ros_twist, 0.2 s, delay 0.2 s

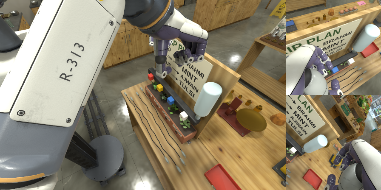R 484 -353 679, 5 -19 -98, 96 28 0, 13, tips 17 27 105, 18 65 106, 6 44 74, -10 40 65, -21 39 59. L 577 -76 558, -32 -59 -74, -94 10 32, 13, tips 17 -27 105, 18 -65 106, 6 -44 74, -10 -40 66, -21 -39 59. Base. Camera 342 -554 885, 18 61 -77, 94 -34 -5

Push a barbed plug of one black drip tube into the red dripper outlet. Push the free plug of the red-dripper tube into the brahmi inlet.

right_twist: {linear: {x: 0.058, y: 0.062, z: -0.052}, angular: {x: -0.15, y: -0.05, z: 0.35}}
right_gripper: {position: 0.000}
right_thumb: {thumb_x: 0.002, thumb_y: 0.035, thumb_z: -0.016}
right_index: {index_x: 0.007, index_y: -0.022, index_z: -0.014}
right_middle: {middle_x: 0.000, middle_y: 0.000, middle_z: -0.005}
right_ring: {ring_x: 0.000, ring_y: 0.000, ring_z: -0.006}
right_little: {little_x: -0.001, little_y: 0.002, little_z: -0.007}
left_twist: {linear: {x: -0.036, y: -0.051, z: -0.036}, angular: {x: -0.54, y: 0.47, z: 0.14}}
left_gripper: {position: 0.000}
left_thumb: {thumb_x: 0.002, thumb_y: -0.035, thumb_z: -0.016}
left_index: {index_x: 0.007, index_y: 0.022, index_z: -0.014}
left_middle: {middle_x: 0.000, middle_y: 0.000, middle_z: -0.005}
left_ring: {ring_x: 0.000, ring_y: 0.000, ring_z: -0.007}
left_little: {little_x: 0.003, little_y: 0.000, little_z: -0.005}
cmd_vel: {linear: {x: 0.000, y: 0.000}, angular: {z: 0.00}}
